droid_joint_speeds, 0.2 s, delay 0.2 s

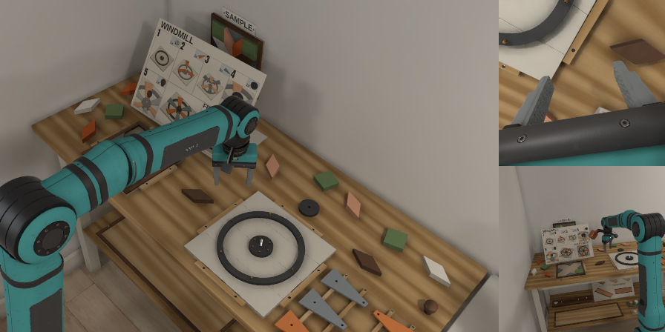R joints -14 5 100 0 74 -41, 683 157 98, 0 1 -100, -82 58 1, 74. Camera 74 -638 1176, 45 54 -71, 81 -59 7

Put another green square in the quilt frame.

[0.33, 0.25, -0.32, 0.02, 0.05, -1.01, 0.33]
